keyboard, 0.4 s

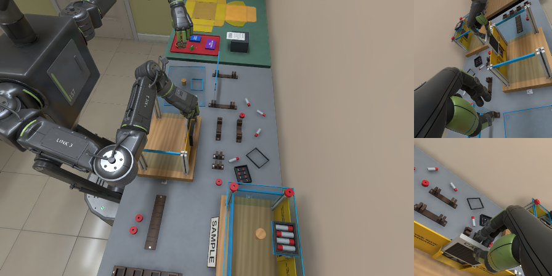R -53 650 534, 3 100 1, 99 -3 -14, 3, tips 14 35 124, 23 52 126, 6 53 125, -10 43 56, -22 42 51. L -100 580 870, 3 100 -8, -33 9 94, 16, tips 15 -31 124, 24 -63 125, 6 -62 125, -10 -40 66, -22 -39 60. Base. Camera 892, 2 83 55, 100 -3 0

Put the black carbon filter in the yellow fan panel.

R> f18 w1 x3
